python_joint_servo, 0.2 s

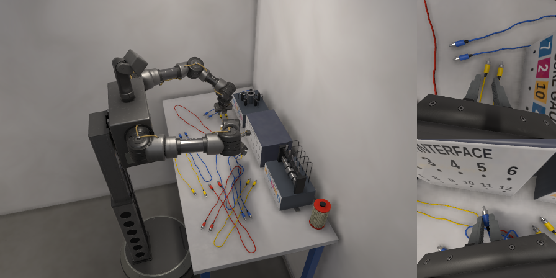R joints 89 12 -112 91 -52 -24 -35, 605 -54 90, 42 16 -89, 35 -94 0, 13. L joints 89 20 -123 68 -79 -7 48, 597 368 62, 2 45 -89, 100 -4 0, 26. Torso joints 940. Base. Camera 145 -1315 1413, 15 72 -67, 97 -24 -4
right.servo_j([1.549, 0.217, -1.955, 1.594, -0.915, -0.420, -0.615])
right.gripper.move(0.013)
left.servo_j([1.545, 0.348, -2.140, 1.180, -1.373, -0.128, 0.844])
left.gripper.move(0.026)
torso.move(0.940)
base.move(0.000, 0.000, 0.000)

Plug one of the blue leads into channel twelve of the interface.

right.servo_j([1.511, 0.192, -1.950, 1.533, -0.967, -0.466, -0.474])
right.gripper.move(0.000)
